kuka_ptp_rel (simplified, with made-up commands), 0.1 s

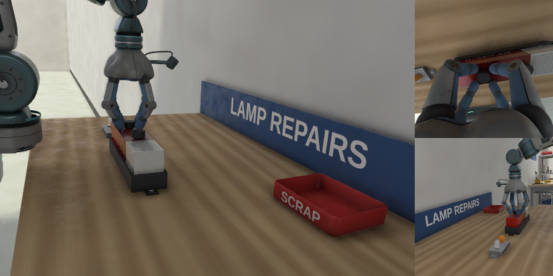R joints 11 -13 -15 131 -1 64 146, 461 -21 948, 0 0 -100, -80 -60 0, 40, tips 0 -29 158, 29 0 158, 0 29 158, -29 0 157. Torso joints 528. Base. Camera 340 -815 1130, 36 90 -27, 93 -36 5

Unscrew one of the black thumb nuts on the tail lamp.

PTP_REL {A1 -0.11, A2 -0.07, A3 -0.14, A4 0.16, A5 0.39, A6 -0.19, A7 0.09}
GRIP(40.1)
